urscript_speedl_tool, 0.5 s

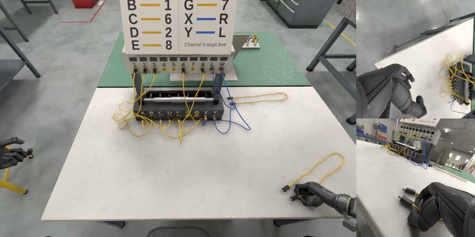R 450 680 148, -43 90 -1, -31 -14 94, 0, tips 16 30 89, 16 44 90, 6 37 59, -8 33 53, -18 33 48. L -439 440 234, 92 16 36, 17 -98 0, 23, tips 14 -15 91, 14 -64 92, 6 -37 62, -8 -34 55, -18 -33 50. Base. Head 0 53. Camera 678, 0 80 61, 100 0 0

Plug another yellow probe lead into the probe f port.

speedl(in_tool([0.000, 0.000, -0.001, 0.00, 0.00, 0.00]), a=5) # right
rq_move(255) # right
set_thumb([0.000, 0.002, -0.001]) # right
set_index([0.001, -0.003, 0.000]) # right
set_middle([0.000, 0.000, -0.006]) # right
set_ring([0.000, 0.000, -0.005]) # right
set_little([0.000, 0.001, -0.006]) # right
speedl(in_tool([0.000, 0.000, 0.000, 0.00, 0.00, 0.00]), a=5) # left
rq_move(180) # left
set_thumb([0.000, 0.000, 0.000]) # left
set_index([0.000, 0.000, 0.000]) # left
set_middle([0.000, 0.000, 0.000]) # left
set_ring([0.000, 0.000, 0.000]) # left
set_little([0.000, 0.000, 0.000]) # left
set_base([0.000, 0.000, 0.000])
set_head([0.00, 0.00])
